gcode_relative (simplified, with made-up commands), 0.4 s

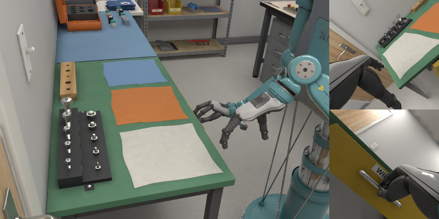R 397 -289 721, 87 1 -50, 50 1 87, 5, tips 16 38 124, 23 57 126, 3 59 125. L 436 129 942, 0 0 -100, -100 0 0, 96, tips 15 12 123, 21 -106 124, 4 -106 125. Base. Camera 815 700 1430, -23 -82 -53, -97 25 4

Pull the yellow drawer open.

T1 G91 G1 X-10.3 Y-0.3 Z-0.5 A0.0 B0.0 C0.0 S0.0
